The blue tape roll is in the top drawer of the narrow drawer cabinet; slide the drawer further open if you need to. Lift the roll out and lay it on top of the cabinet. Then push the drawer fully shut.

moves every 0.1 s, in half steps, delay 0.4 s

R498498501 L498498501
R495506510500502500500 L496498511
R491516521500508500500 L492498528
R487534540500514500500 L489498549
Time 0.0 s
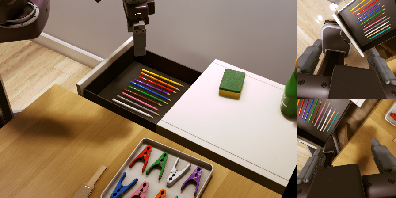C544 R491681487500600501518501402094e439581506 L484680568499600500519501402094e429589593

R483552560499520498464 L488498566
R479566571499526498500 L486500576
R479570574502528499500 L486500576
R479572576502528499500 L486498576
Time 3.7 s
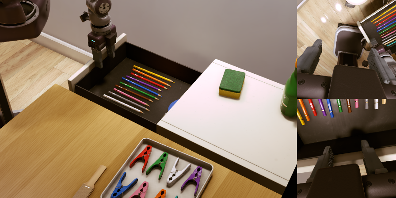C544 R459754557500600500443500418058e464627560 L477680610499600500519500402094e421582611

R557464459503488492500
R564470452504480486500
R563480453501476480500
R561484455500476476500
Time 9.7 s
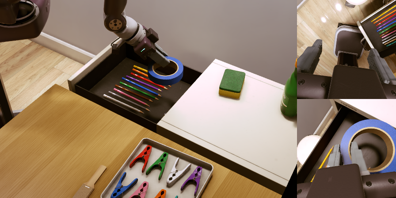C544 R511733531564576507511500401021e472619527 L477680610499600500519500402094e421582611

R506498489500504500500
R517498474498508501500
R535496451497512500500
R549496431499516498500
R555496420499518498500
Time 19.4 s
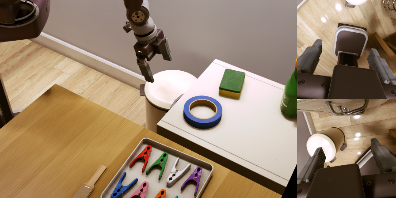C544 R506737525526597501444516419094e471614523 L478680610499600500519500402094e421582611

done
